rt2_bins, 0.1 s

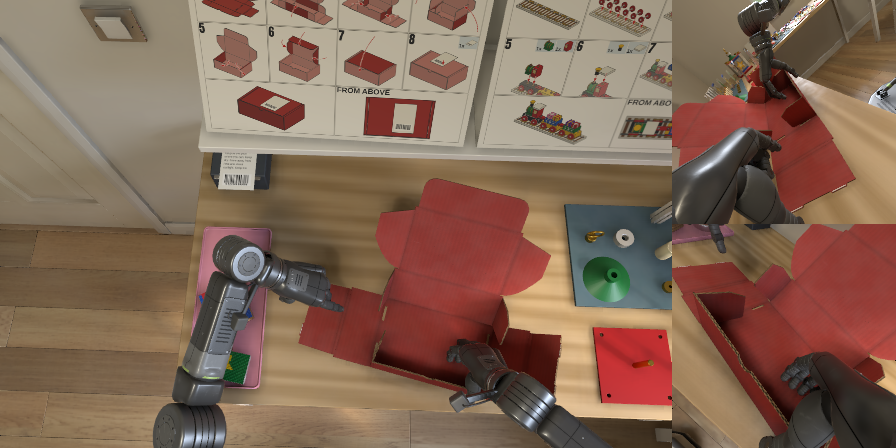R 484 69 26, -28 4 -96, 82 53 -22, 71, tips 16 1 124, 21 89 126, 4 85 124, -13 82 121, -27 86 109. L 493 393 75, 1 -9 -100, -22 97 -9, 71, tips 15 12 123, 15 -104 124, 6 -43 75, -10 -40 71, -21 -39 61. Base. Camera 317 255 1163, 30 14 -94, 41 -91 -1

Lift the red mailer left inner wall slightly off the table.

0 128 128 128 128 128 128 67 128 128 128 128 128 128 128 128 128 128 128 128 128 128 128 127 128 117 128 128 130 101 128 122 128 128 133 128 128 128 128 128 128 128 128 128 128 128 128 128
